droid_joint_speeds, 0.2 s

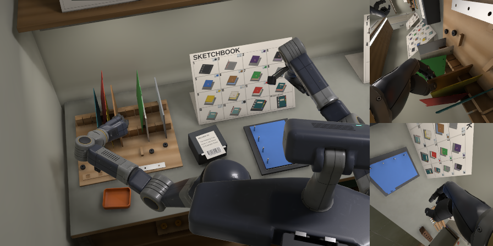R joints -23 90 -44 25 22 -99 -15, 621 19 290, -10 -65 -75, 73 47 -50, 9, tips 15 30 124, 15 64 126, 6 44 74, -10 40 66, -21 39 60. L joints 71 53 0 38 68 -86 -159, 462 688 142, 79 39 -47, -44 90 0, 6, tips 15 -37 124, 24 -57 125, 6 -57 126, -10 -40 66, -22 -39 59. Torso joints 602. Base. Camera -494 141 1422, 61 18 -77, 23 -97 -4

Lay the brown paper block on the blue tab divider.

[0.00, 0.00, 0.00, 0.00, 0.00, 0.00, 0.00, 0.91, 0.000, 0.000, 0.000, 0.000, 0.000, 0.000, 0.000, 0.000, 0.000, 0.000, 0.000, 0.000, 0.000, 0.000, 0.000, 0.00, 0.00, 0.00, 0.00, 0.00, 0.00, 0.00, 1.00, 0.000, -0.016, 0.000, 0.000, 0.018, 0.001, 0.000, 0.021, 0.001, 0.000, 0.000, 0.000, 0.000, 0.000, 0.000, 0.000, 0.000, 0.000, 0.00]
